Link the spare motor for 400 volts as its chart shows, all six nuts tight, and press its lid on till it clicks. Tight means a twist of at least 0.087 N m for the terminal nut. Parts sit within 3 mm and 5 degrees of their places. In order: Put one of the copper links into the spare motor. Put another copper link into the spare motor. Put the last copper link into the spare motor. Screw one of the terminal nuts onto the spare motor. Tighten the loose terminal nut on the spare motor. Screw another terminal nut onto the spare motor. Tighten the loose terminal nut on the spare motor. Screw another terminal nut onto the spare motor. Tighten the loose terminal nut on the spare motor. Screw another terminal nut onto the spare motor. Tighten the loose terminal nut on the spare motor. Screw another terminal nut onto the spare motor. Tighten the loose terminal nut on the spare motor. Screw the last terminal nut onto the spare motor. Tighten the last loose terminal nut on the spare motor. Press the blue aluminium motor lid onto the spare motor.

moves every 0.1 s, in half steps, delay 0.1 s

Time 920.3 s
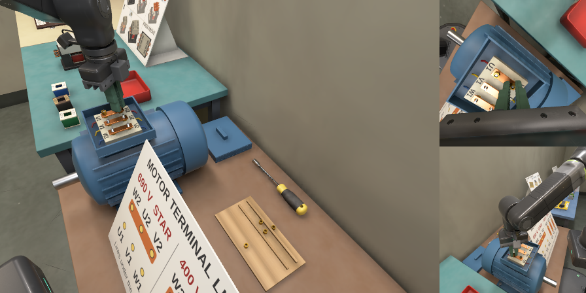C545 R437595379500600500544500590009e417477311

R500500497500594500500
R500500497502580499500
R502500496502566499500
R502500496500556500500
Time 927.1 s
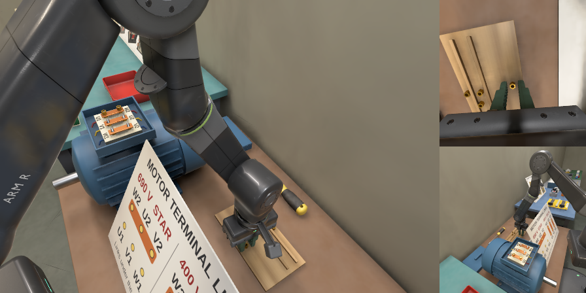C545 R517653320500600500411500454019e482509313

hold
hold
hold
hold
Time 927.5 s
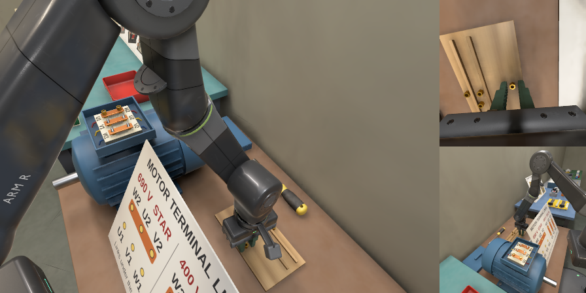C545 R517653320500600500411500454013e482509313

hold
R500492500
R500480500
R499474498
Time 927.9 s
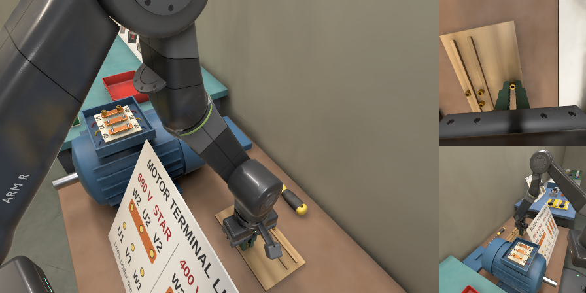C545 R517652320500600501411500454009e482507312

R496476498
R497484500
hold
hold
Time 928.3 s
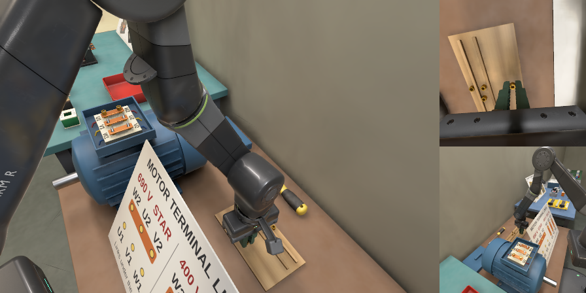C545 R517648320500600500411500454009e480505311

hold
R494478505500496500500
R487456513500490500500
R471430525500476500500
R458412538500460500500
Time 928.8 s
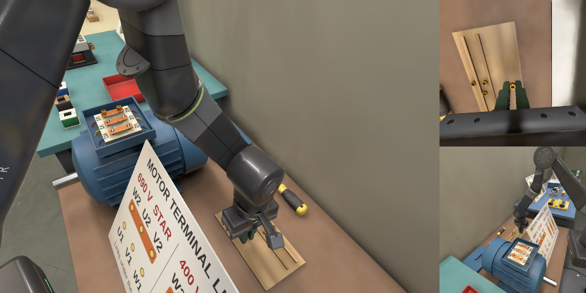C545 R515642322500600500414500449009e474498310

R450402547500446500500
R445402550498438501500
R441404551498430501500
R438406551500424500500
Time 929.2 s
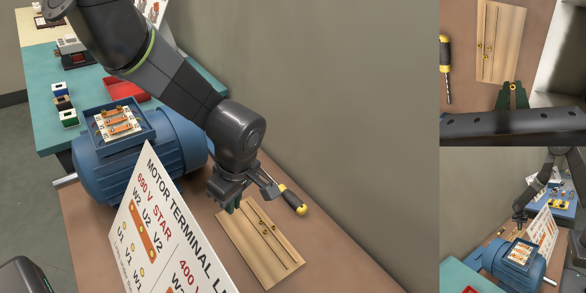C545 R506624331500600500437500423009e461488307

R435410551500422500500
R433412550500420500500
R428414551501416502500
R424418552501416502500
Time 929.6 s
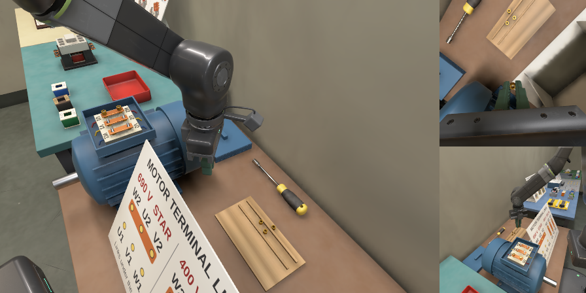C545 R490602344501600500498500400009e440476300

R418424551500416500500
R413430548498416501500
R406438546500418503500
R401448545501422502500
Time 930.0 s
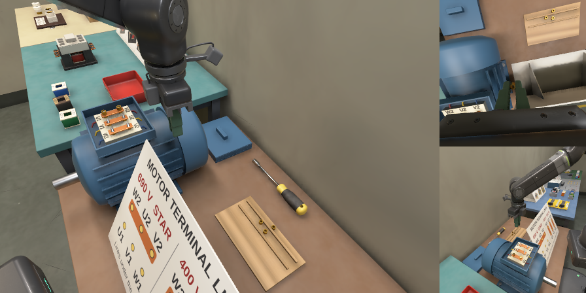C545 R472586354501600500558499418009e428471294

R391466542501426502500
R388484539501432502500
R392510534501446502500
R403530525501460502500
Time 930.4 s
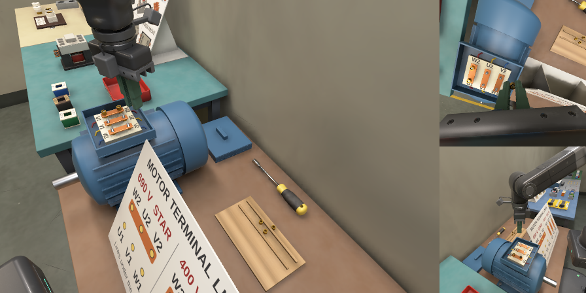C545 R452580362500600500589500454009e421469292

R427542517498476501500
R455542510498488501500
R478534504501496502500
R492522499
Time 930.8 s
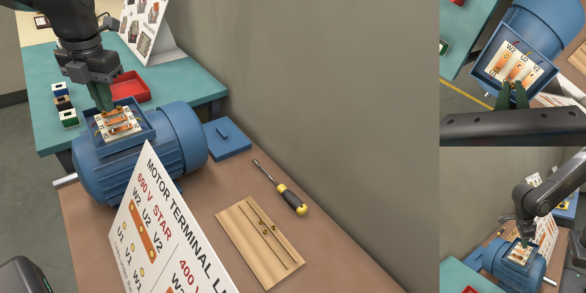C545 R435588367500600499597500475009e416471298

R499510498
hold
R502500499
hold
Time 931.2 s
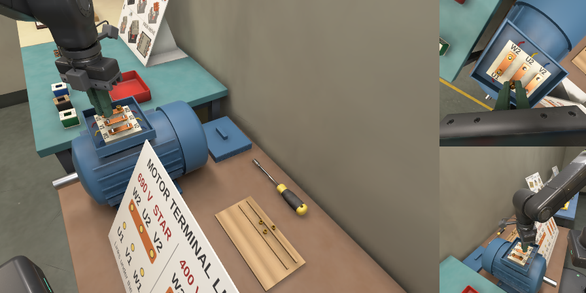C545 R434591367500600500597500474009e416472299

hold
hold
R502498496
hold
R502500496
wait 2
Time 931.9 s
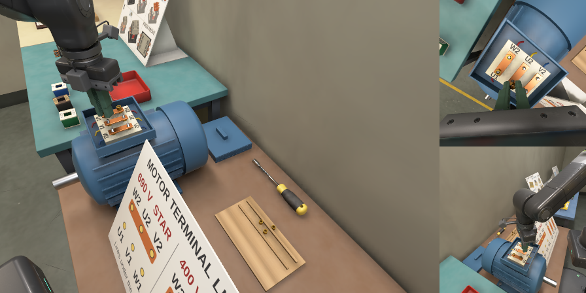C545 R435591367500600500597500474009e416472299

hold
R500502497
R499508498
R500510500
R502508499
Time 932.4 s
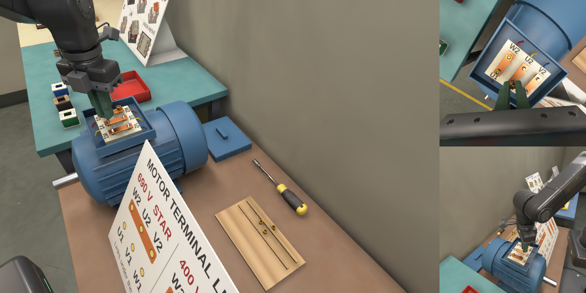C545 R435592367500600500597500474009e416472300

R500508497
R500508497500506500500
R500504497500546500500
R502500499502588499500
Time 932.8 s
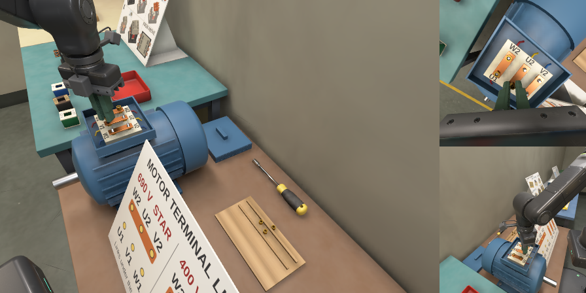C545 R435594367500600499596500473009e416473301

R502500499502608499500
R502500499500612500500
R502500499500612500500
R500500497500612500500
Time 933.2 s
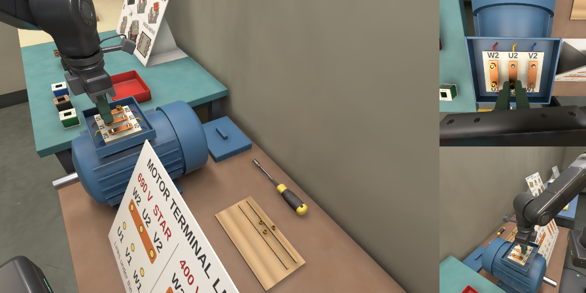C545 R435594367500600500553500415009e416473301

R500500497500612500500
R500500497500612500500
R500500497500612500500
R500500497500614500500
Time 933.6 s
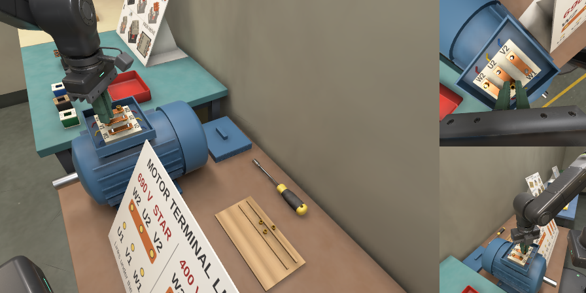C545 R435594367500600500473500404009e416473301

R500500497500614500500
R500500497500612500500
R500500497500612500500
R500500497500612500500
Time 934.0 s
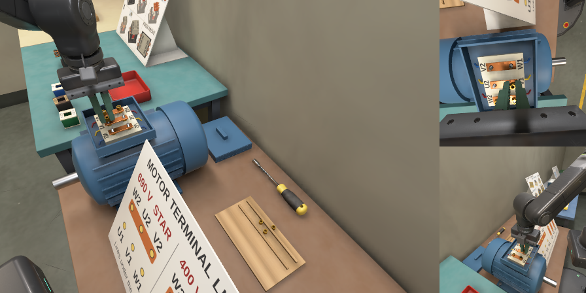C545 R435594366500600500406500466009e416473301

R500500497501612502500
R500500497501612502500
R500500497500612500500
R499500498500612500500
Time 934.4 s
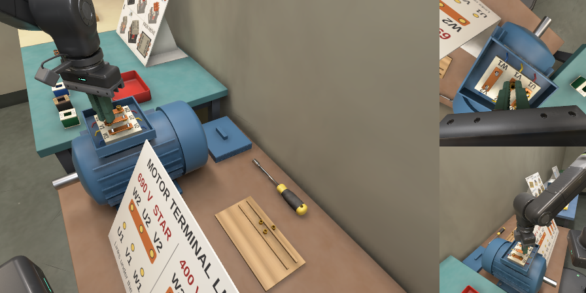C545 R435594366500600500412500547009e416473301

R499500498501612502500
R499500498501612502500
R500500497501614502500
R502500499500614500500
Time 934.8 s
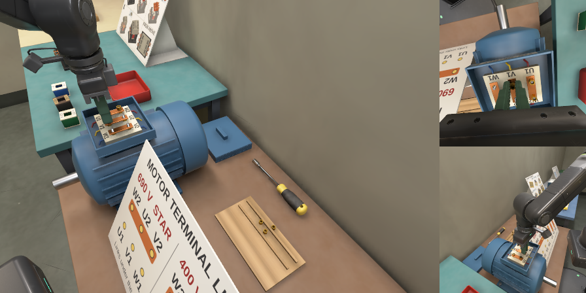C545 R435594367500600500476500597009e416473301

R502500499500612500500
R500500500501612502500
R500500500501612502500
R500500500500612500500
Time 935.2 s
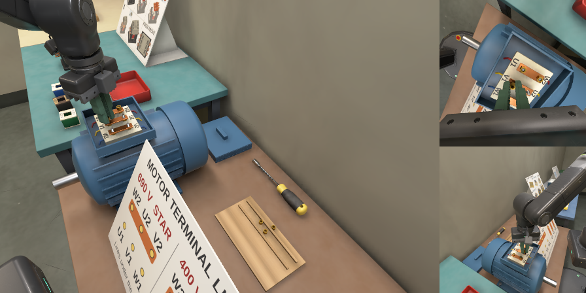C545 R435594367500600500556500583009e416473301

R502500499500612500500
R502500499500604500500
R502498499500566500500
R502498499500524500500
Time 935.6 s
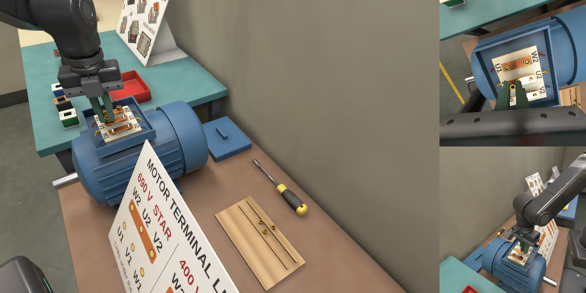C545 R435594367500600500598500520009e416473301

hold
hold
R502498499502500499510
R502498499502500499507
hold
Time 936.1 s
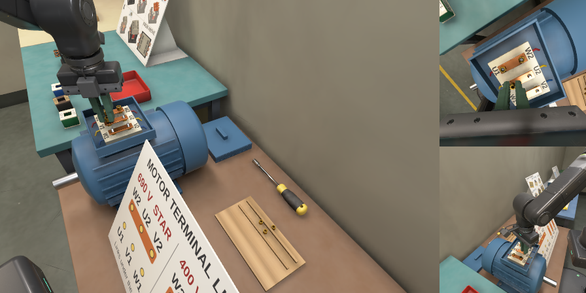C545 R435594367500600500599500516009e416473301

hold
hold
R500500497
R499500496500474500500
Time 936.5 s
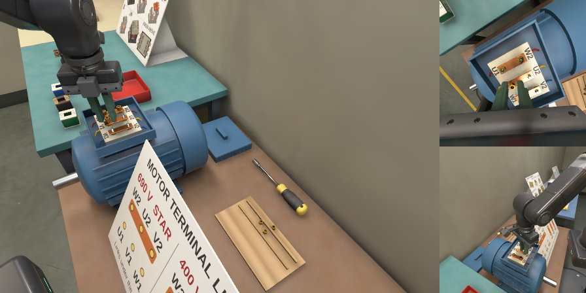C545 R435594367500600500599500516016e416473301

R499500496500428500500
R500498497500396500500
R500498497500384500500
R500500497500382500500
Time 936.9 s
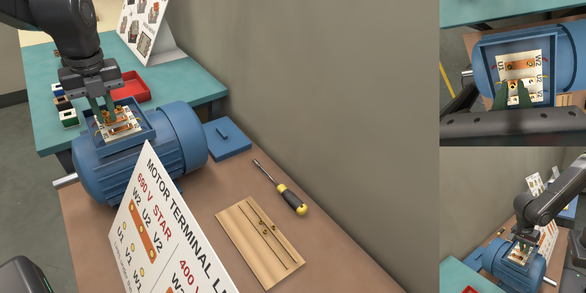C545 R435594367500600500575500566016e416473301

R499500498500384500500
R499500498500384500500
R500498497500382500500
R502498499500382500500
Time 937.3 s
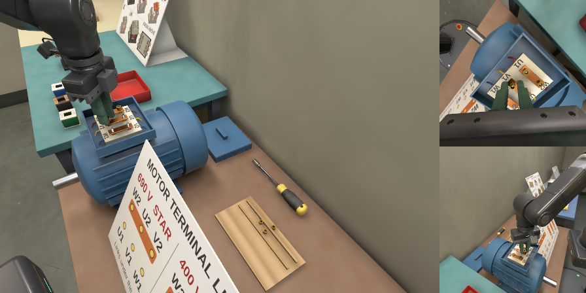C545 R434594367500600500509500600016e416473301

R502498499500384500500
R500500497500384500500
R500500497500382500500
R500498497500382500500
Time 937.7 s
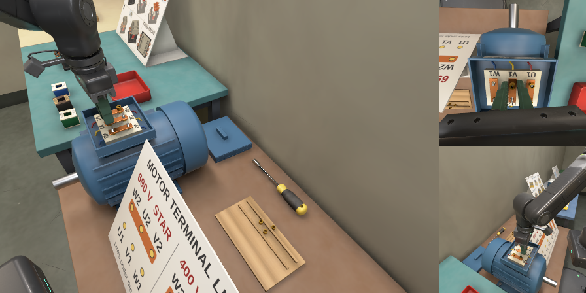C545 R435594366500600500422500562016e416473301

R502498499500384500500
R502498499502384499500
R500500497502382499500
R500498497500382500500
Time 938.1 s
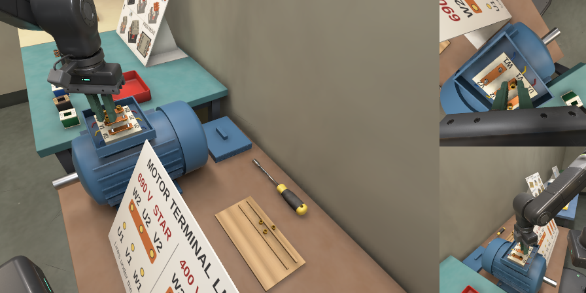C545 R435594367500600500402500480016e416473301

R500498497500384500500
R499500498500384500500
R499500498502382499500
R502498499502382499500
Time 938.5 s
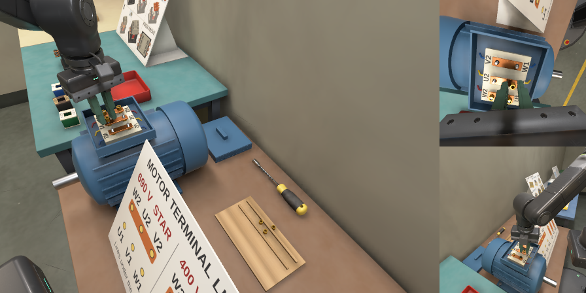C545 R435594367500600500452500412016e416473301

R500498497500384500500
R500498497500384500500
R500500497500382500500
R500498497502408499484
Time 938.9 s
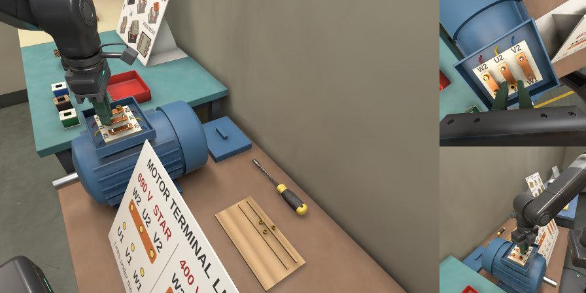C545 R435594367500600500537500407016e416473301

R502498499502456499500
hold
R500500497
hold
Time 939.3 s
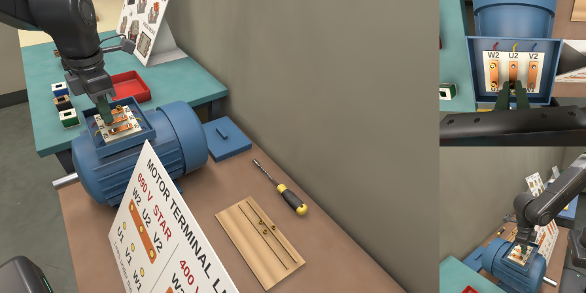C545 R435594367500600500563500422009e416473301

R500500497500500500500
R500500497500526500500
R500500497500572500500
R500500497500606500500
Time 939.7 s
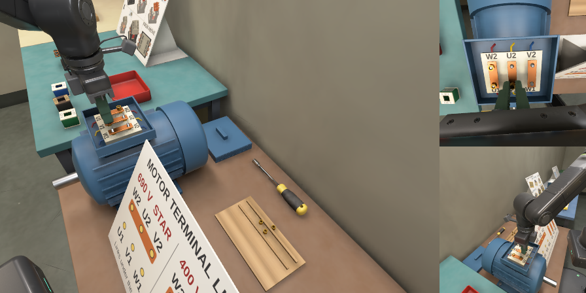C545 R435594367500600500551500414009e416473301

R500500497500616500500
R500500497500616500500
R500500497501618502500
R500500497501618502500
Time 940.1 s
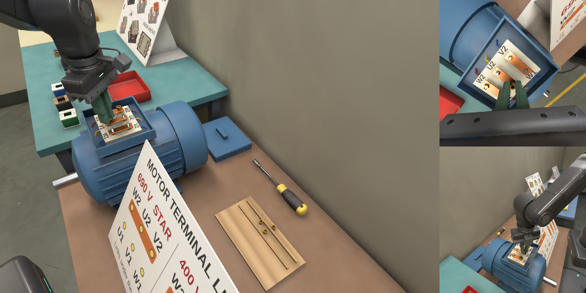C545 R435594367500600500458500409009e416473301

R500500497498618501500
R500500497498618501500
R500500497500618500500
R502500499500616500500
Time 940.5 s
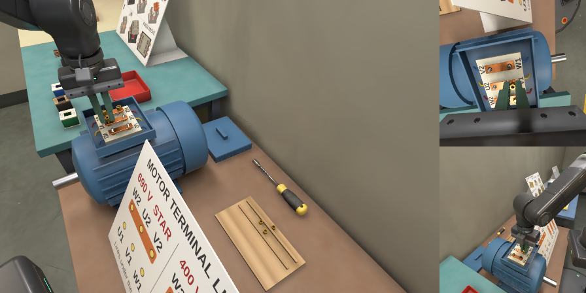C545 R435594366500600500403500475009e416473301

R502500499501616502500
R502500499501618502500
R502500499500618500500
R502500499500618500500
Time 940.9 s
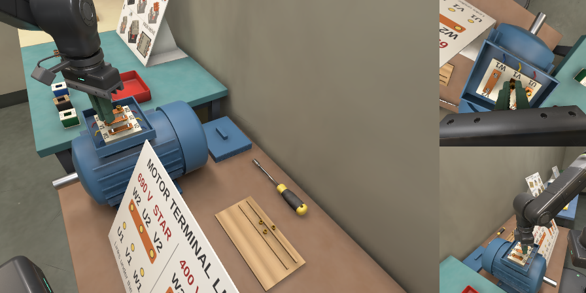C545 R435594366500600500418500558009e416473301

R502500499500618500500
R502500499500618500500
R502500499500616500500
R502500499500616500500
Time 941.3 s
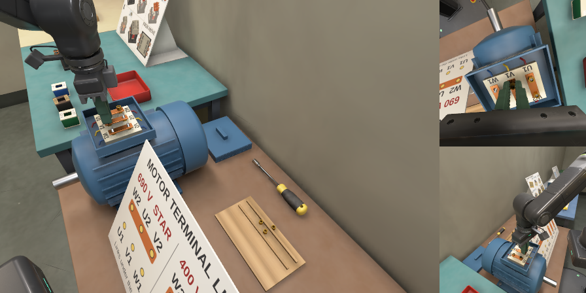C545 R435594367500600500492500600009e416473301

R502500499500618500500
R500500497500618500500
R500500497500618500500
R500500497500618500500
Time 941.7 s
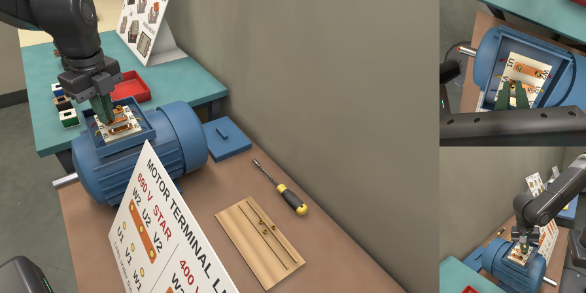C545 R435594367500600500563500577009e416473301

R500500497500618500500
R500500497502590499510
R500500497500544500507
R500500497500512500500
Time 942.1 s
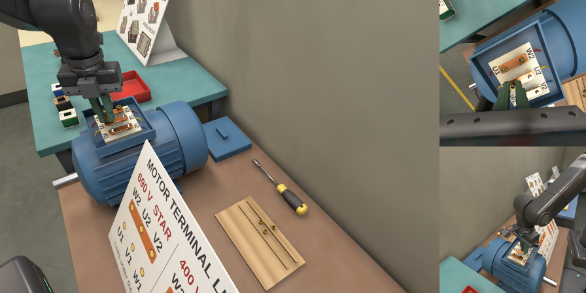C545 R435594367500600500599500515009e416473301

hold
hold
hold
R502498499500474500500
R502498499500428500500
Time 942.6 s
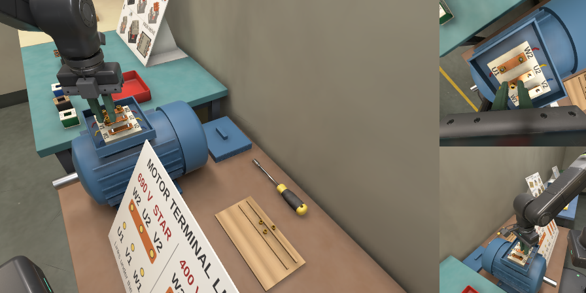C545 R435595366500600500599500516016e416473301

R500500497500394500500
R499500498500384500500
R499498498500382500500
R500498497500382500500
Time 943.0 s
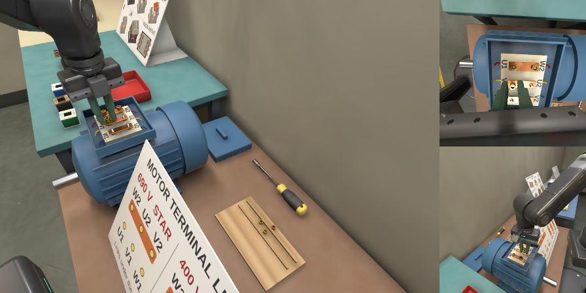C545 R435595367500600500561500580016e416473301

R500498497500384500500
R502498499500384500500
R502500499500382500500
R500500497500382500500
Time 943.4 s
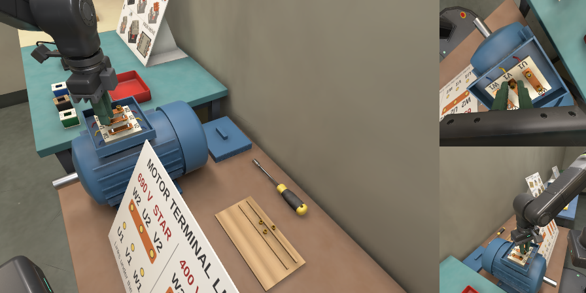C545 R435594367500600500478500598016e416473301

R500498497500384500500
R500498497500384500500
R500498497500384500500
R500500497500382500500
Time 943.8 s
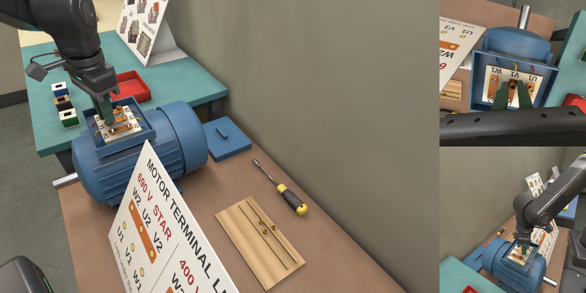C545 R435594366500600500411500546016e416473301

R500500497500382500500
R502500499500384500500
R500498500500384500500
R499498498500382500500
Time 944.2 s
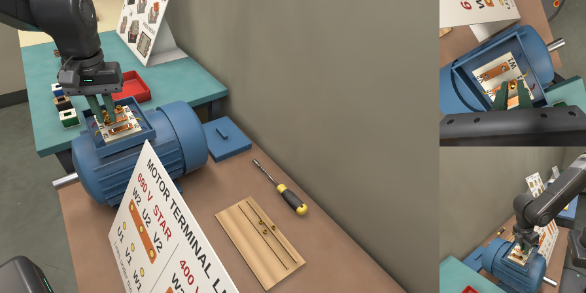C545 R435595367500600500408500462016e416473301

R500498497500382500500
R500498497500384500500
R502498499502384499500
R502500499502382499500
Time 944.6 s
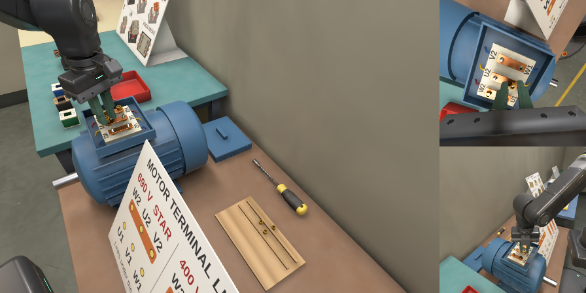C545 R435594367500600499470500405016e416473301

R500500497500382500500
R500498497500384500500
R500498497500410500484
R500498497500456500500
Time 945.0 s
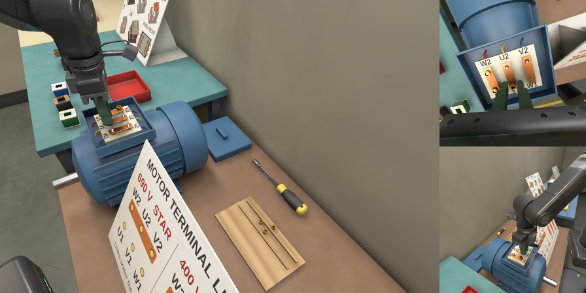C545 R435594367500600500552500415016e416473301

R500500497500488500500
hold
hold
hold
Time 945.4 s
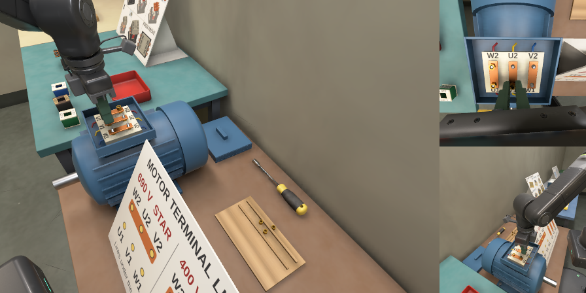C545 R435595367500600500561500421009e416473301

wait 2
R500498497500548500500
R500498497500598500500
R500498497500616500500
R500498497501616502500
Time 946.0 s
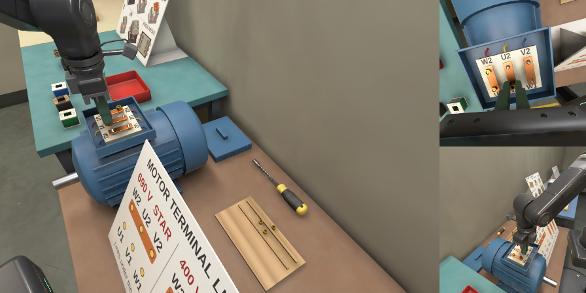C545 R435595367500600500520500402009e416473301

R500498497501618502500
R500498497500618500500
R500498497500618500500
R500498497500616500500
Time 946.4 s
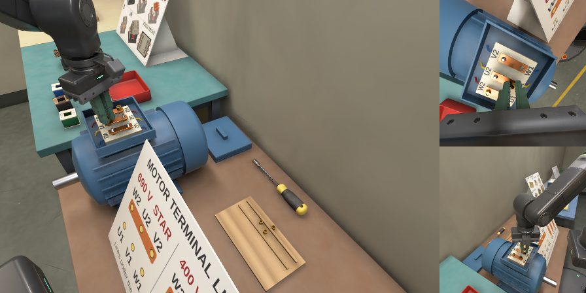C545 R435595366500600500437500422009e416473301

R500498497500616500500
R500498497500618500500
R502498499501618502500
R502498499501618502500
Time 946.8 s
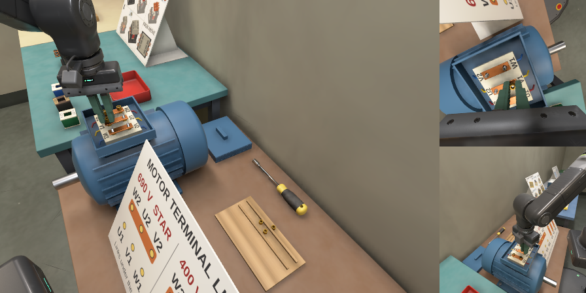C545 R435595366500600500400500498009e416473301

R502498499500618500500
R502498499500618500500
R502498499500616500500
R502498499500616500500
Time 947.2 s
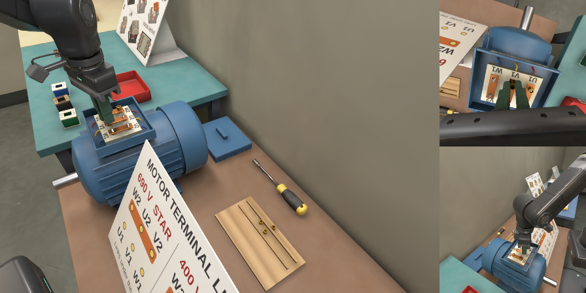C545 R435595366500600500435500576009e416473301

R502498499500618500500
R502498499500618500500
R502498499502618499500
R502498499502618499500
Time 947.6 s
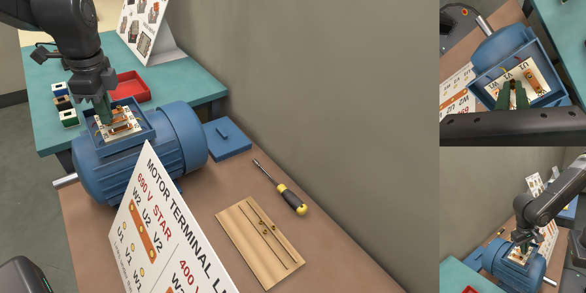C545 R435595367500600499516501599009e416473301

R500498497500618500500
R500498497501616502500
R500498497502616499500
R500498497500610500510
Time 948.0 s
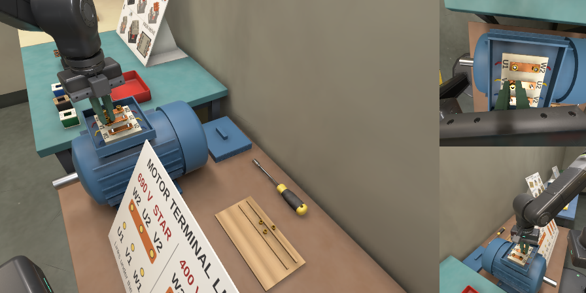C545 R435595367500600500580500560009e416473301

R500498497500570500507
hold
hold
R500500497500492500500
